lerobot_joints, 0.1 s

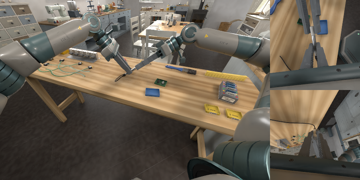R joints 114 75 -102 116 -53 48 -9, 570 -259 149, 34 74 -58, -74 59 33, 21. L joints 97 1 -79 68 -62 78 -47, 591 -214 122, -24 -52 -82, -91 42 0, 10. Torso joints 547. Camera 132 -38 420, 68 -31 -66, -42 -91 0
{"right_j1.pos": 113.8, "right_j2.pos": 74.5, "right_j3.pos": -102.1, "right_j4.pos": 115.9, "right_j5.pos": -53.3, "right_j6.pos": 47.8, "right_j7.pos": -9.3, "right_grip.pos": 16, "left_j1.pos": 96.9, "left_j2.pos": 1.1, "left_j3.pos": -79.1, "left_j4.pos": 68.2, "left_j5.pos": -62.3, "left_j6.pos": 78.0, "left_j7.pos": -46.7, "left_grip.pos": 8, "t1.pos": 547.2}

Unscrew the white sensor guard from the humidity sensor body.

{"right_j1.pos": 117.0, "right_j2.pos": 74.4, "right_j3.pos": -106.0, "right_j4.pos": 116.1, "right_j5.pos": -52.9, "right_j6.pos": 46.9, "right_j7.pos": 26.2, "right_grip.pos": 16, "left_j1.pos": 96.9, "left_j2.pos": 1.1, "left_j3.pos": -79.1, "left_j4.pos": 68.2, "left_j5.pos": -62.3, "left_j6.pos": 78.0, "left_j7.pos": -46.7, "left_grip.pos": 0, "t1.pos": 547.2}
